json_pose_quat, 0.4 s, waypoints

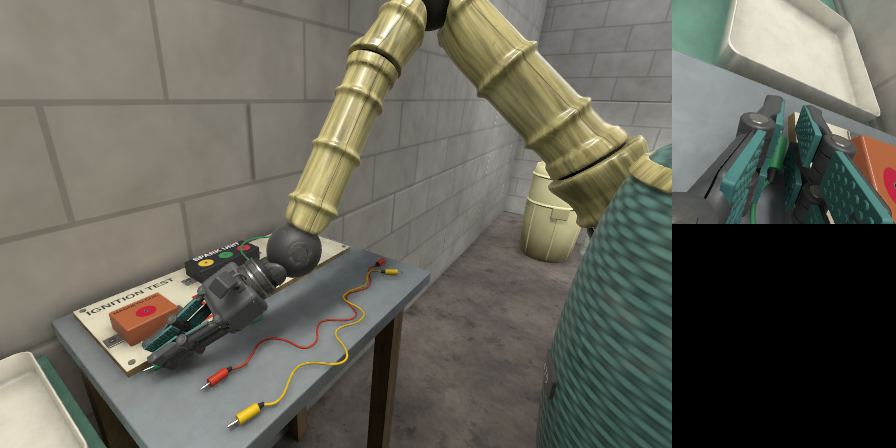R 693 152 874, 51 70 -50, 86 -39 33, 12. Camera 315 400 1221, 39 -85 -36, -91 -42 2
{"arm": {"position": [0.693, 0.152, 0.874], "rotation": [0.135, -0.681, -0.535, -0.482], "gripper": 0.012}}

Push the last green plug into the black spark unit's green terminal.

{"arm": {"position": [0.689, 0.154, 0.875], "rotation": [0.155, -0.691, -0.526, -0.471], "gripper": 0.010}}
